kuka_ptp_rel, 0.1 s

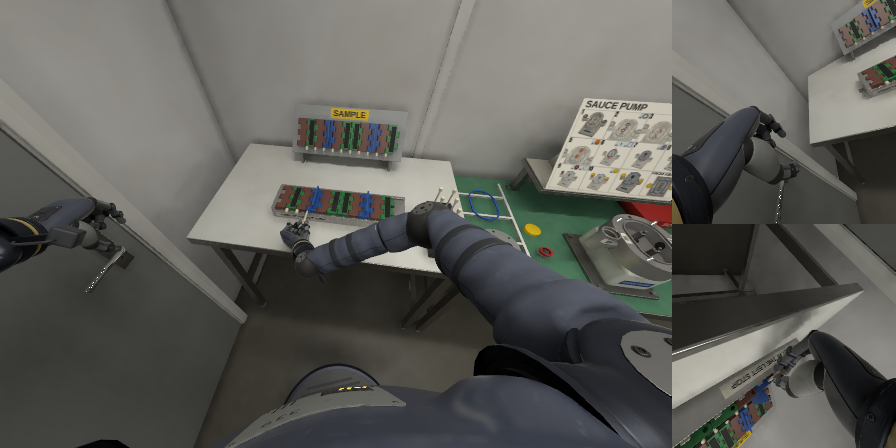R joints 63 8 -115 78 -12 -63 4, 616 3 47, 91 -39 -11, 29 82 -50, 3, tips 16 37 124, 24 53 126, 6 56 125, -10 43 57, -22 41 52. L joints 79 94 -82 130 50 -48 52, 479 375 287, 26 0 -97, -97 0 -26, 29, tips 15 -17 125, 15 -77 125, 6 -44 74, -10 -40 66, -22 -39 60. Torso joints 820. Base. Head -11 52. Camera 124 -15 664, 60 -12 -79, -19 -98 0

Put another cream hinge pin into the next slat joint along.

R: PTP_REL {A1 0.17, A2 0.06, A3 0.31, A4 -1.56, A5 0.03, A6 1.72, A7 0.00}
R: GRIP(0.0)
